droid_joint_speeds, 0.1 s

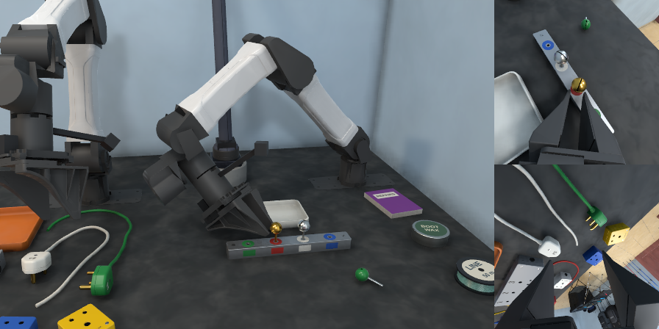R joints -6 -17 123 47 88 36, 334 -298 113, 45 -2 -89, 60 75 28, 75. L joints 68 45 80 81 129 -55, 312 36 43, 45 55 -70, 75 -66 -3, 20. Camera 969 -110 439, -91 15 -38, 16 99 1

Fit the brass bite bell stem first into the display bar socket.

[0.00, 0.00, 0.00, 0.00, 0.00, 0.00, 0.00, 0.25, -0.18, -0.29, 0.18, -0.11, 0.24, 0.60]
